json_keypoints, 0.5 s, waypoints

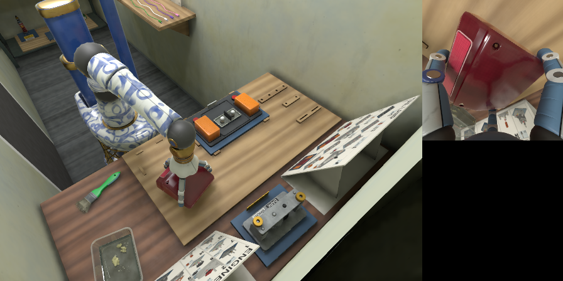R 562 25 840, -8 -3 -100, 96 27 -8, 142, tips 0 -84 145, 77 44 142, -76 43 142. Base. Camera 949 -154 1574, -49 37 -79, 63 78 -2
{"arm": {"points": [571.2, 27.8, 959.5, 484.3, 3.0, 846.4, 639.8, 46.6, 833.4], "thumb": [0.0, -84.3, 144.7], "index": [76.6, 43.6, 142.2], "middle": [-76.3, 43.4, 142.2]}, "base": [0.0, 0.0, 0.000]}

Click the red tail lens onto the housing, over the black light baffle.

{"arm": {"points": [531.2, 107.8, 997.3, 477.3, 34.3, 884.7, 572.6, 164.7, 870.8], "thumb": [0.0, -80.1, 146.3], "index": [69.0, 39.9, 145.8], "middle": [-68.8, 39.3, 145.9]}}
